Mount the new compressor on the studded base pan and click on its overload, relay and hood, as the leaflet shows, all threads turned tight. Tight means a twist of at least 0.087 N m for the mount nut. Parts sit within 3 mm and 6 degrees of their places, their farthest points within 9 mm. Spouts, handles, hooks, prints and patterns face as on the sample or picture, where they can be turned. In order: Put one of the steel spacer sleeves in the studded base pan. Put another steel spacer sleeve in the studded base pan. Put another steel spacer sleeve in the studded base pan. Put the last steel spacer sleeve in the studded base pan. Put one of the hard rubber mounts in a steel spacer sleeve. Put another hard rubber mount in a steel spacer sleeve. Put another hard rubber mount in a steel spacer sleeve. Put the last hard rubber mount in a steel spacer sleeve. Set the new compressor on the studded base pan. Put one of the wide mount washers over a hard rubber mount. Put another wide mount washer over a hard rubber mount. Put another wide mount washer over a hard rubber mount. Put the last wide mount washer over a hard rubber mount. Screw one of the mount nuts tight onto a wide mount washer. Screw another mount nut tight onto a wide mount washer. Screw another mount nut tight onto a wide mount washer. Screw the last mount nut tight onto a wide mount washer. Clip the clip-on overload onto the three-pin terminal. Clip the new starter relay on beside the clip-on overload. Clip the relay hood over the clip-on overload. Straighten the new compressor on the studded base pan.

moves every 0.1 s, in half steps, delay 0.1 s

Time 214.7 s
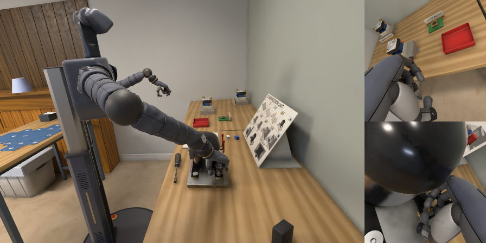C519 R525626434500600501585500553002t519535607i519560608m507543571r490542561l479539557e458530377 L456578637500600500403500476017t517476607i517430608m506457574r490460566l479461559e357555624

R537504491t499500500i499498500 L504498495
R509500533m500500502r500499501
R480498546r500499501
R462498528r500499501l500500501
R457498506r500499501
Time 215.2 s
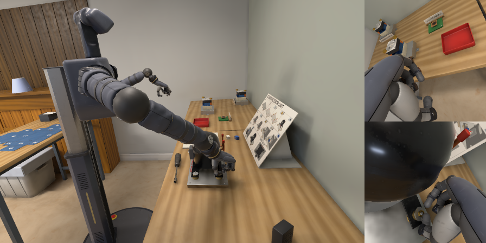C519 R528626435500600499585500552003t511534606i518559608m507543573r490541564l478539558e459531378 L457578636500600500403500477017t517476607i517430608m506457574r490460566l479461559e357555624

R487500476t507502499r500499501 L498502504
R521500457t501501500r500499501
R541502471r500500501
R537504493t499500500r500500501 L503498495
R509500533
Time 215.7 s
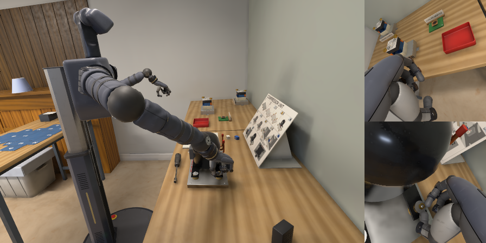C519 R529626431500600500585500553002t518535607i518560608m507544574r490540565l478539559e460530379 L456578637500600500403500476017t517476607i517430608m506457574r490460566l479461559e357555624

R479498548
R461498530
R458498504t507501500
R488500474t507502500 L498502504
R520502454t501501500e504480500 L499500502
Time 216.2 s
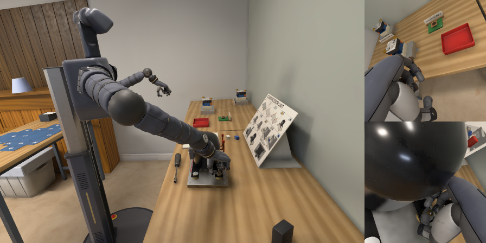C519 R524626435500600500585500553002t517534606i518560608m507544574r490540566l478539559e457531377 L456578637500600500403500476017t517476607i517430608m506457574r490460566l479461559e357555624

R541502471e521482512
R539502492t499500500 L504498495
R509500533i500499499
R479498548
R461498530m499500501
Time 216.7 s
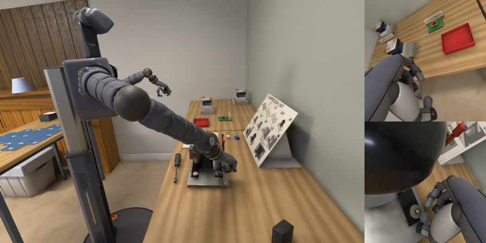C519 R530627434500600500585500552003t514534606i518559608m507544574r490540566l478539559e460530379 L457578636500600500403500476017t517476607i517430608m506457574r490460566l479461559e357554624

R459498507
R490500475t506502500 L497502505
R520502454t501501500
R539500470 L501500498
R537502493 L503498495
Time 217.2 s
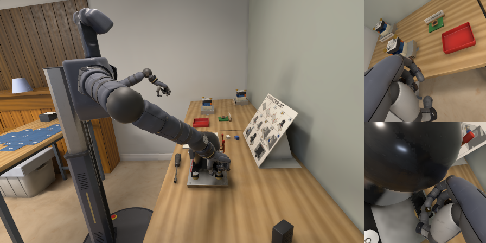C519 R527626432500600500585500553002t518535607i518561608m506543574r490540566l478539559e459529378 L456579638500600500403500476017t517476607i517430608m506457574r490460566l479461559e357555624

R510500534i500499500
R479500548
R461498530t501500500
R457498506t507501500
R488500474t507502500 L498502504
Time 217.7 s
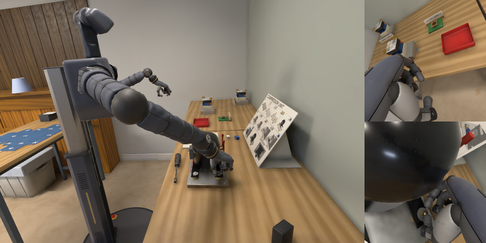C519 R525626436500600500585500553003t515534607i518560608m506543574r490540566l478539559e458531377 L457578636500600500403500477017t517476607i517430608m506457574r490460566l479461559e357555624

R522502455t501501500e503480499
R541502471
R538504489t499500500 L503498495
R508500515
R481498517
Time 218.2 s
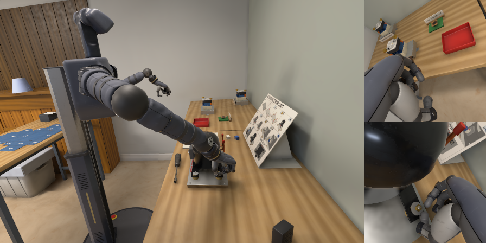C519 R530627432500600500585500553002t518535607i518560608m506543574r490540566l478539559e461529380 L456578637500600500403500476017t517476607i517430608m506457574r490460566l479461559e357555624

R477498511
hold
hold
R500502500
Rt501500499
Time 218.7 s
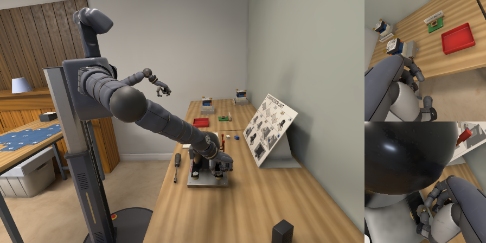C519 R527626434500600500585500553003t517534607i518561608m506543574r490540566l478539559e459530378 L456578637500600500403500476017t517476607i517430608m506457574r490460566l479461559e357555624

R497500501t501503498i501495498m500500499r500500499l501500499
R483500507t501506497i502493496m500500497r500500497l501500497
R472500509t501507496i502491495
R488502483t500499501i500497498m500500501r500500502l500500501
R519498460r500500502l500500502
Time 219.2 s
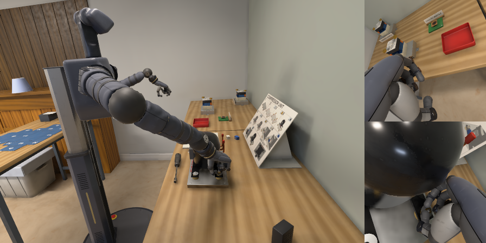C519 R524627435500600500585500553000t518539603i520555605m506543572r490540563l479540557e458530377 L456578637500600500403500476017t517476607i517430608m506457574r490460566l479461559e357555624

R541500466i498506504
R553502481i498507504r500500501l500500501
R533504500i497509505 L511496490
R493506532i499505502
R468502529t500502499i500499500 L500500500
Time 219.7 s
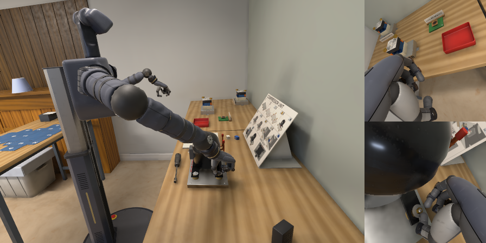C519 R529627433500600500585500552003t516534606i518561609m506544574r490540566l479539559e460530379 L457578636500600500403500477017t517476607i517430608m506457574r490460566l479461559e358554624

R461498512
R489498481t503501500 L492504512
R522500455e504480500
R541504460i500496498 L503496493
R536504490i501494497 L505496489
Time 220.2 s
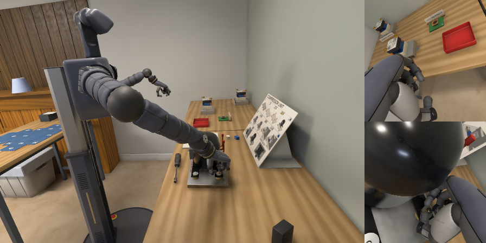C519 R527626432500600500585500553003t518535606i518562610m506543574r490540566l479539560e460529378 L456579638500600500403500476017t517476607i517430608m506457574r490460566l479461559e357555624

R509498533
R479496550t499500501i500500499
R461498530i500501500
R460500505t506502500
R492502470t505502500 L499502502
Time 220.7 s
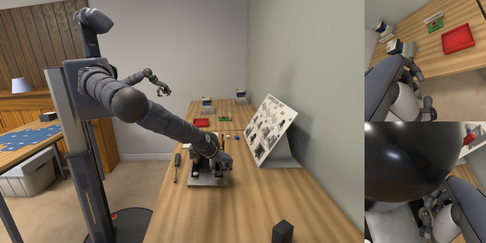C519 R525626437500600500585500553002t516534607i518559607m506543574r490540566l479539560e458531378 L456578637500600500403500477017t517476607i517430608m506457574r490460566l479461559e357555624

R522502453t502500499
R541500471t500500499
R537502496t499500500i500497500 L504498497
R510500534
R480500546
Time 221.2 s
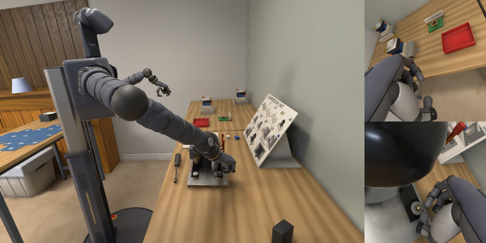C519 R531627433500600500585500553002t518535606i518560608m506543574r490540566l479539560e461530380 L456578637500600500403500476017t517476607i517430608m506457574r490460566l479461559e357555624

R459498529
R457500506t507501501
R488502474t507502500 L496502503
R522500455t502501500e503480499
R539502470t500500499e521480512
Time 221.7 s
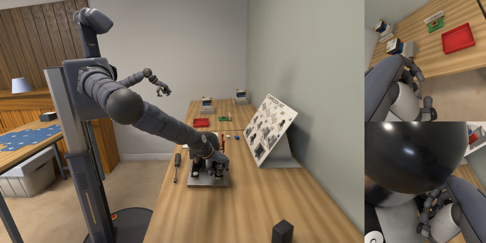C519 R525626434500600501585500553002t519535607i519560608m506543574r490540566l479539560e458529378 L456578637500600500403500476017t517476607i517430608m506457574r490460566l479461559e357555624

R539504492t499500500 L504498495
R510502534
R479498548
R459498529
R458500504
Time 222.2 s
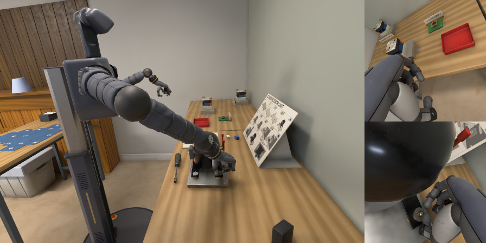C519 R528626435500600499585500552003t510533606i519559608m506543574r490540566l479539560e460530379 L457578636500600500403500477017t517476607i517430608m506457574r490460566l479461559e357555624

R489502472t506502500 L498502504
R522502455t501501500 L499500502
R541502471
R540502490 L504498495
R510502531i499500499
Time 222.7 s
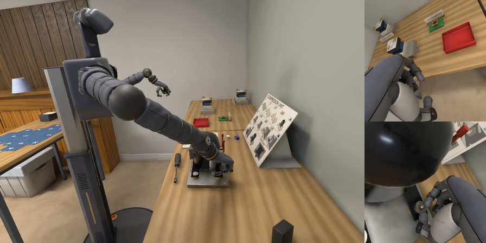C519 R529627431500600500585500553002t518534607i519559608m506543574r490540566l479539560e461529380 L456578637500600500403500476017t517476607i517430608m506457574r490460566l479461559e357555624

R481500549t500501499i499500500
R464498534
R460498510
R477498489 L493500505
R504500473t512502499
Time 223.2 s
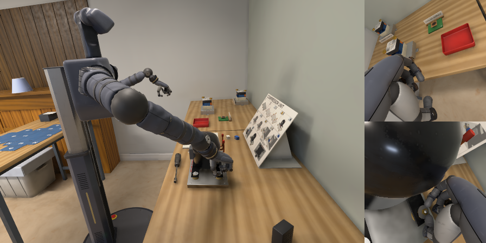C519 R526626434500600500585500552004t511534607i517564610m506543574r490540566l479539560e458530378 L457578637500600500403500477017t517476607i517430608m506457574r490460566l479461559e357555624

R519502483t510501498i501494497e515486510
R524502496t507502498i501494497 L502500496
R506498510
R488496516t502504498i500499500
R485496517t501505498i500501501
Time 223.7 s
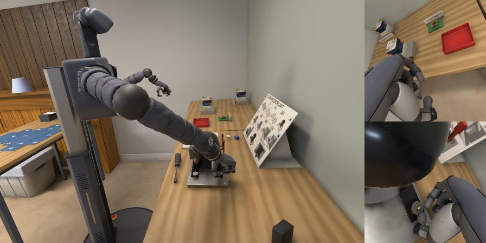C519 R529627432500600500585500553004t521532607i518558607m506543574r490540566l479539560e460529379 L457578636500600500403500476017t517476607i517430608m506457574r490460566l479461559e357555624

hold
Rt501505498
R493498514i500499499 L496500505
Rt501505498
R496498513
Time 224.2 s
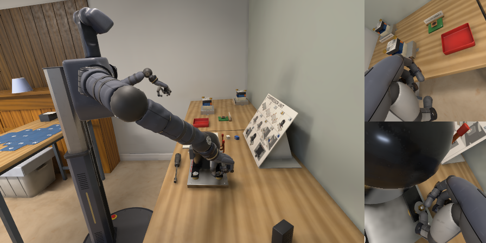C519 R528627432500600500585500552004t518534606i518561609m506544574r490540566l479539560e460529379 L456578637500600500403500476017t517476607i517430608m506457574r490460566l479461559e357555624

Rt502505498i501497499 L499502502
R493498514
R480498519 L502502501
R468498520i500496498
R480500499 L498500504
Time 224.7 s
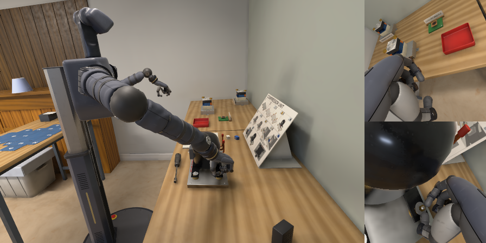C519 R527627433501600500586500552003t516535607i518563609m506544574r490540566l479539560e458530377 L457578636500600500403500476017t517476607i517430608m506457574r490460566l479461559e357555624

R500500482i501492497
R522500486i502490496
R532502507i502490496
R512502535t499499501i501494497
R483500545t498498501i500501501
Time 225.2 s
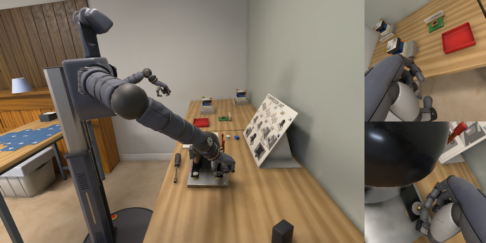C519 R530627433500600500585500553000t519538605i519556606m506543574r490540566l479539560e462529380 L456578637500600500403500476017t517476607i517430608m506457574r490460566l479461559e357554624

R463500531t501497502i499504502
R459502507t506496503
R468502498t510494504
R477502507t513493504 L494500504
Rt505498501
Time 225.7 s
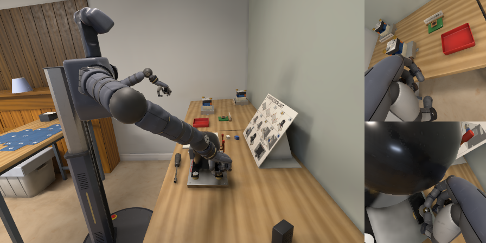C519 R525626435500600500585500553002t517534607i518560608m506544574r490540566l479539560e458530378 L456578637500600500403500476017t517476607i517430608m506457574r490460566l479461559e357555624

R501502498t500501500
Rt497502499 L504500497
hold
hold
R500500500
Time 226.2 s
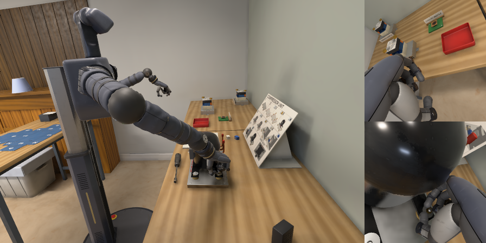C519 R525626435500600500585500553002t518534606i518559608m506543574r490540566l479539560e458530378 L456578637500600500403500476017t517476607i517430608m506457574r490460566l479461559e357555624

R500500500
R497500501
R498500495
R509500477
R523500466
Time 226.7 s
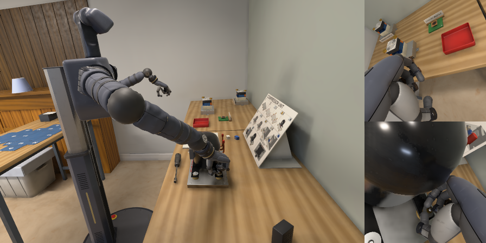C519 R524626435500600500585500553002t518535606i518560608m506543574r490540566l479539560e458530378 L456578637500600500403500476017t517476607i517430608m506457574r490460566l479461559e357555624

R533502472
R525504499
R503502530
R481500535
R468498520
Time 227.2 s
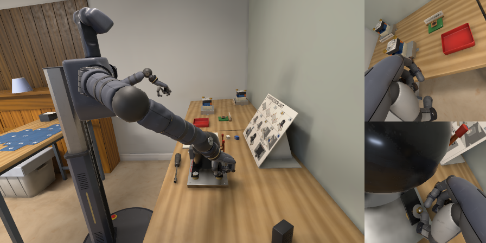C519 R528627434500600500585500552002t514534606i518559608m506543574r490540566l479539560e460530379 L457578636500600500403500477017t517476607i517430608m506457574r490460566l479461559e357555624

R475498501t504501501 L496502503
R500502471
R520502458
R527504471i501494498 L503498495
R519502502i501494498 L502498496
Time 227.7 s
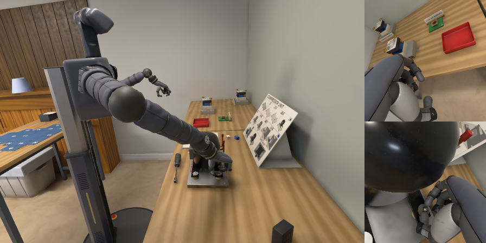C519 R528626431500600500585500553003t518535607i518561609m506543574r490540566l479539560e459529378 L456579637500600500403500476017t517476607i517430608m506457574r490460566l479461559e357555623

R500500533i500498499
R482500538i500501500
R470500521
R476500500 L497500501
R499502469t502502500
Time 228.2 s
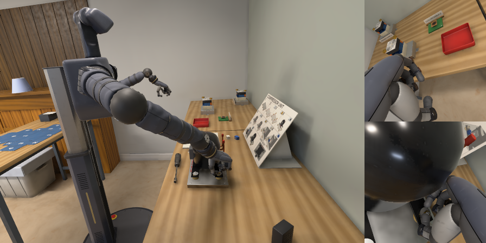C519 R525626436500600500585500553002t517534607i519559608m506543574r490540566l479539560e458531378 L456578637500600500403500476017t517476607i517430608m506457574r490460566l479461559e357555624

R519502465t501501500e509484504
R533502472t500500499 L503500499
R524502500t499500500
R501502529i499499500
R480500537
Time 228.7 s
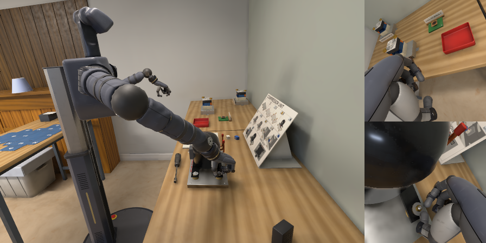C519 R529627433500600500585500553002t517535606i519560608m506543574r490540566l479539560e461529379 L456578637500600500403500476017t517476607i517430608m506457574r490460566l479461559e357554623

R467500522 L499500502
R470500503t507500501
R493502477t507501500i501497498 L496500503
R516502461t502500499i501494497
R527502471 L500498496
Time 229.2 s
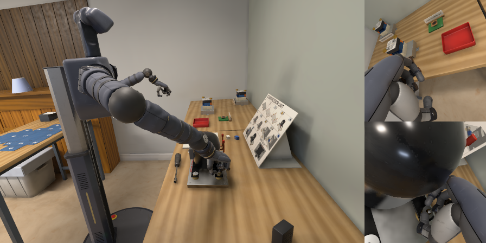C519 R526626434500600500585500553004t519535607i518565610m506543574r490540566l479539560e459529378 L456579638500600500403500476017t517476607i517430608m506457574r490460566l479461559e357554623

R521502499t499500500i501492497
R500500529i501496498
R479498539t499500501i500499500
R469500523i500501501
R476500500t504502500
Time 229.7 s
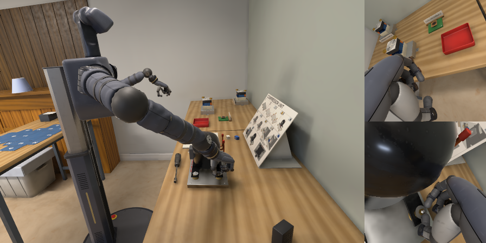C519 R526626436500600500585500553002t515533607i519558607m506543574r490540566l479539560e459531378 L456578637500600500403500477017t517476607i517430608m506457574r490460566l479461559e357554623

R501502470 L499500502
R519502465i500501500
R533500469i499501500 L502498496
R535500483
R520500501t499502499i499503501 L507496490
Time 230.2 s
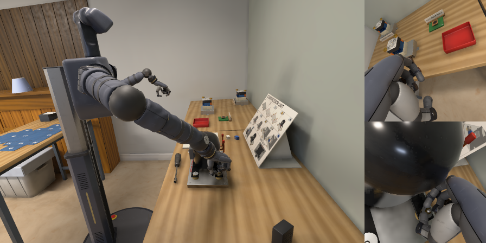C519 R526626435499600500584501554003t519532608i519557607m506543574r490540566l479539560e460530379 L455579638501600499403500476017t517476607i517430608m506457574r490460566l479461559e357554623

R497502516t496504498i499502501 L509498491
R483502512t494505497 L504500500
R482500496t496505497 L499502506
R498500477t499504497i500500501e496484494 L496502505
R516500466
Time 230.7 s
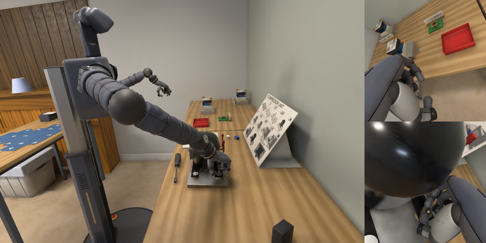C519 R525627435500600500585500553002t516535608i518560607m506544574r490540566l479539560e458530378 L457579637500600500403500476017t517476607i517430608m506457574r490460566l479461559e357555624

R529498472
R532498480t499504496i499500501 L503496493
R515500492
R493500510t498507495
R490498511i499501502
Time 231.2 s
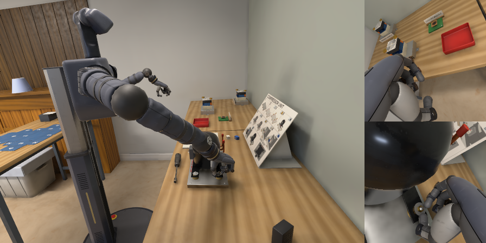C519 R528627432500600500585500553004t517532608i518558607m506543574r490540566l479539560e460529378 L456578636500600500403500477017t517476607i517430608m506457574r490460566l479461559e357555624

Rt500506495
R497498507t502506495i499502503 L496500503
hold
R493498510t503506495
R483498516t504507494
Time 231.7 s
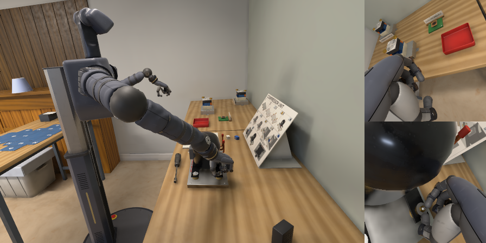C519 R527627433500600500585500552002t514534607i518558607m506543574r490540566l479539560e459530378 L456578636500600500403500476017t517476607i517430608m506457574r490460566l479461559e357555624

R478498514i499503503
R487500498i499502503
R509502480t503503498
R527504482t500497503 L502500501
R525504503t499495504i499499500
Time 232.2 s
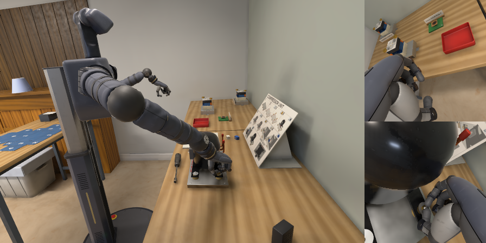C519 R527626432500600500585500553000t519540602i518561609m506543574r490540566l479539560e460529378 L455578637500600500403500476017t517476607i517430608m506457574r490460566l479461559e357555624

R502504528i500499500
R479502534t499497503i500498499
R465504521t501497503i500498498
R468504502t506496504
R486504482
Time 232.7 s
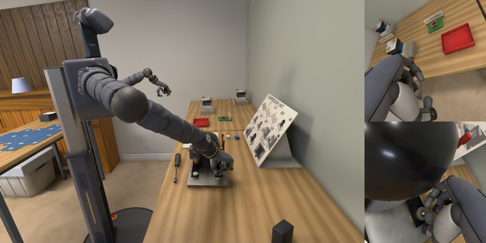C519 R526626435500600500585500552000t511538603i518559608m506543574r490540566l479539560e458530378 L457578636500600500403500476017t517476607i517430608m506457574r490460566l479461559e357555624

R516502468t505496504 L496500503
R528504478t501500500
R522504504
R501500529t499501499
R482498538t500503498i500501501
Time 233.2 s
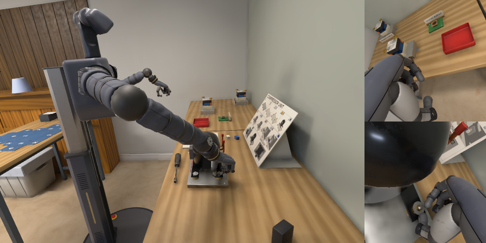C519 R529627432500600500585500553004t517532608i518559607m506543574r490540566l479539560e460530379 L456578637500600500403500476017t517476607i517430608m506457574r490460566l479461559e357555624

R472498526t503504498
R472498509
R489500486t510504498 L496502505
R512500470i501494497e507486503
R525500476t504504498i501492497 L499498497
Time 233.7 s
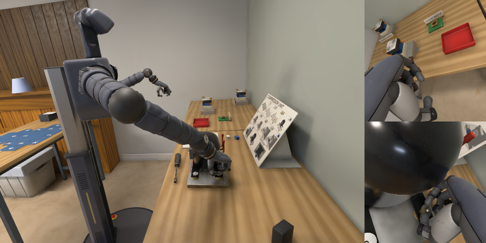C519 R526626434500600501585500553007t518533607i518565610m506543574r490540566l479539560e459529378 L456579637500600500403500476017t517476607i517430608m506457574r490460566l479461559e357555624

R527500491t502505497i501491496
R500504522t499501500i500494498 L505498494
R486500533t498502499i500499500
R490498517t498503499i499502501 L499502506
R499498493t499503500
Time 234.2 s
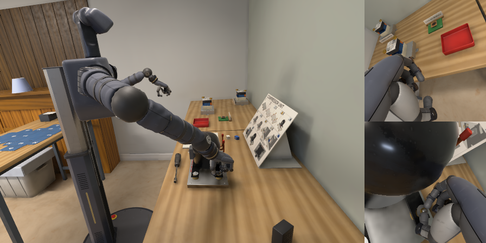C519 R527627435500600500585500553001t518534606i519557607m506543574r490540566l479539560e460530379 L456578636500600500403500477017t517476607i517430608m506457574r490460566l479461559e357555624

L499502502
hold
R500502496 L502498496
hold
Rt500494502i499506500
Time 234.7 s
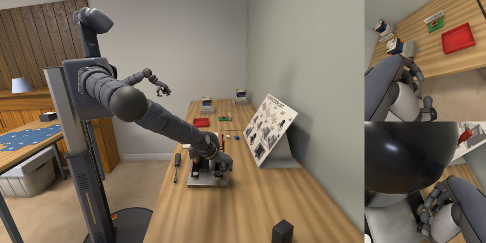C519 R527626434500600500585500553000t517536606i518558607m506544574r490540566l479539560e459529378 L456578637500600500403500476017t517476607i517430608m506457574r490460566l479461559e357555624

Rt500492502i499507500
hold
Rt500495500
R500498500
R500492500t500500499i500499500
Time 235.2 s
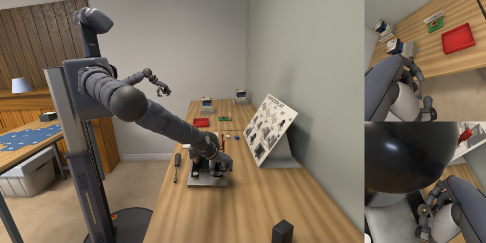C519 R527627434500600500585500553011t517528607i517565607m506544574r490540566l479539560e459529378 L456578637500600500403500476017t517476607i517430608m506457574r490460566l479461559e357555624

R500482500
R500468500
R499452502t500501500
R500432500
R499414502
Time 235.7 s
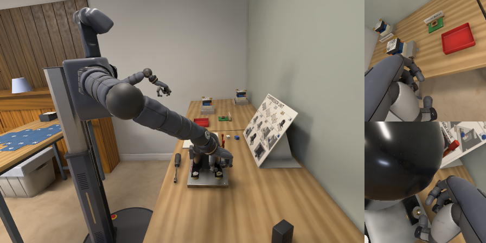C519 R527618434500600500585500553010t517529607i518565608m506543574r490540566l479539560e456525376 L456578637500600500403500476017t517476607i517430608m506457574r490460566l479461559e357555624

R500398504
R497396512e475472483
R493402534
R487420560
R482446584
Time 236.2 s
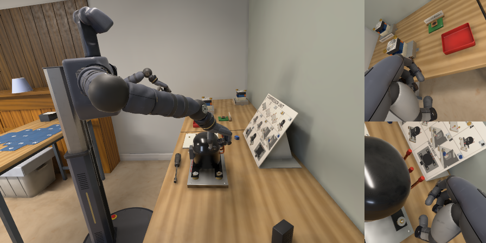C519 R526593439500600500585500553010t517529607i518565608m506543574r490540566l479539560e451519372 L456578637500600500403500476017t517476607i517430608m506457574r490460566l479461559e357554623

R480470601
R478488607500502500500e560492542
R477498609e567490550 L500500500
R477500609
R477500609
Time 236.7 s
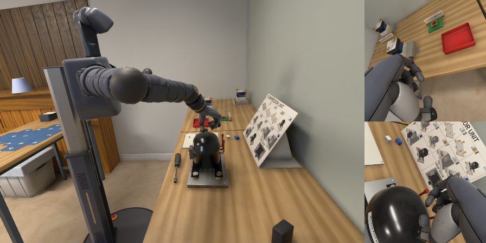C519 R520587465500600500585500552010t517529607i518565608m506543574r490540566l479539560e467518384 L456578637500600500403500476017t517476607i517430608m506457574r490460566l479461559e357555624

R475500608
R475502608e567504578
R477500609e563500590
R477500609e558500592
R475500608e551506597
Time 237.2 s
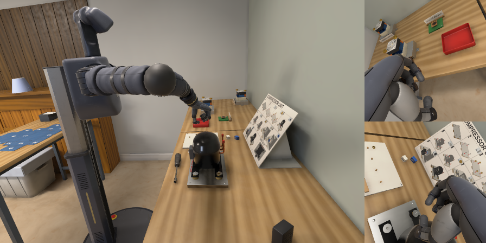C519 R513587494500600500585500552010t517529607i518565608m506543574r490540566l479539560e484519406 L456579637500600500403500476017t517476607i517430608m506457574r490460566l479461559e357555624

R478496607e544506599
R476500606e537508604
R476500606500502500500e531506608
R475500608e522508608
R477500609e514512606
